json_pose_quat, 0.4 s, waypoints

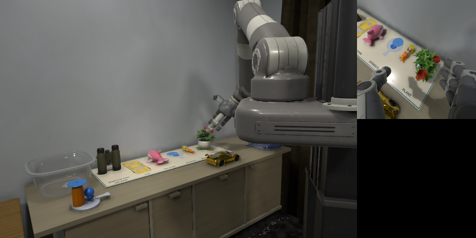R 344 -598 139, 65 -6 -76, -8 -100 1, 130, tips 0 -78 176, 30 76 178, 0 76 178, -30 76 178. Base. Camera 118 734 421, 29 -94 -17, -96 -29 -4
{"arm": {"position": [0.344, -0.598, 0.139], "rotation": [0.018, 0.937, -0.037, 0.347], "gripper": 0.130, "thumb": [0.000, -0.078, 0.176], "index": [0.030, 0.076, 0.178], "middle": [0.000, 0.076, 0.178], "ring": [-0.030, 0.076, 0.178]}, "base": [0.000, 0.000, 0.000]}

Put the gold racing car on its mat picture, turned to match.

{"arm": {"position": [0.301, -0.545, 0.163], "rotation": [-0.053, 0.936, 0.173, 0.300], "ring": [-0.030, 0.075, 0.178]}}
